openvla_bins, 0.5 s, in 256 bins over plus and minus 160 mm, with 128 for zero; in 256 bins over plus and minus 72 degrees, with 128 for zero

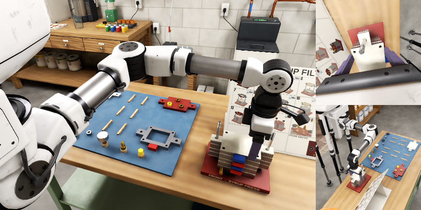R 280 115 607, 3 82 57, -37 54 -75, 89. Base. Camera 567, -3 -82 -57

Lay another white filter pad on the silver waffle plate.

128 128 128 128 128 128 232 128 128 128
